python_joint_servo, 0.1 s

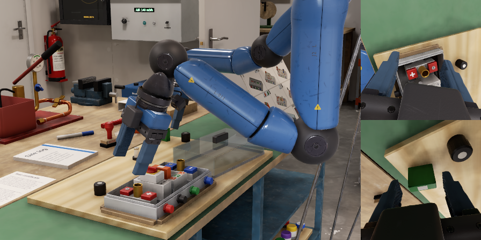R joints 10 40 49 22 -87 95, 670 -232 72, 10 36 -93, -96 26 0, 65. L joints 24 -9 135 1 -104 47, 395 351 164, 34 14 -93, 89 -35 28, 65. Torso joints 715. Base. Camera -200 1155 498, 49 -83 -25, -86 -51 -1
right.servo_j([0.170, 0.695, 0.850, 0.386, -1.514, 1.652])
right.gripper.move(0.065)
left.servo_j([0.413, -0.155, 2.350, 0.010, -1.814, 0.828])
left.gripper.move(0.065)
torso.move(0.715)
base.move(0.000, 0.000, 0.000)

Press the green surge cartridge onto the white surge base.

right.servo_j([0.160, 0.701, 0.796, 0.387, -1.464, 1.644])
left.servo_j([0.413, -0.156, 2.351, 0.010, -1.814, 0.828])
